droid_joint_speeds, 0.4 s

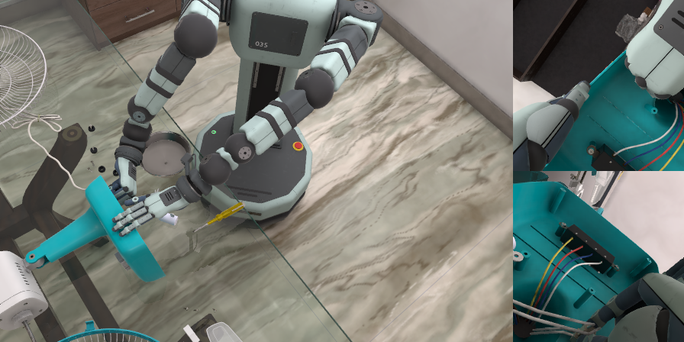R joints 119 -10 -29 107 -19 67 -59, 630 -336 144, 73 -61 -30, 67 72 17, 0, tips 11 32 104, 14 46 106, 5 38 52, -8 37 46. L joints 99 -18 51 39 5 -6 -55, 658 -226 160, 33 -34 -88, -54 69 -47, 25, tips 47 -87 62, 22 -122 80, 4 -128 86, -15 -121 82. Torso joints 636. Camera 1059 -27 1133, -51 3 -86, -13 99 11

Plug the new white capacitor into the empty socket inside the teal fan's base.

[0.00, 0.00, 0.00, 0.01, 0.00, 0.01, 0.00, 1.00, 0.000, 0.000, 0.000, 0.000, 0.000, 0.000, 0.000, 0.000, 0.000, 0.000, 0.000, 0.000, 0.00, 0.00, 0.00, -0.01, 0.00, -0.01, 0.00, 0.74, 0.000, 0.000, 0.000, 0.003, -0.002, -0.004, 0.000, 0.000, 0.000, -0.002, -0.005, -0.003, 0.000]
